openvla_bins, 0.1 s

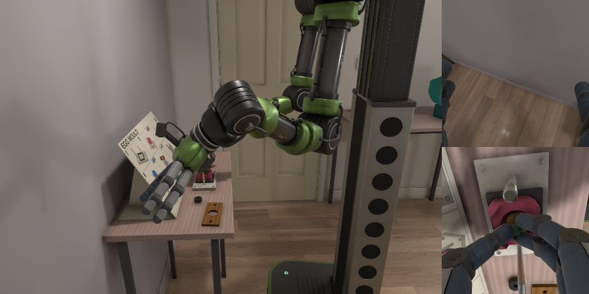R -69 81 1213, 4 94 34, 100 -4 -3, 2, tips 0 -10 145, 12 9 146, -12 8 146. L -129 101 544, -61 76 -21, -34 -1 94, 126, tips 0 75 145, 12 -74 147, -12 -74 147. Camera 1362, -4 -94 -35

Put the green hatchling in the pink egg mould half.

128 128 128 128 128 128 0 128 128 128 128 128 128 128 128 128 128 128 128 128 128 128 255 128 128 128 128 128 128 128 128 128
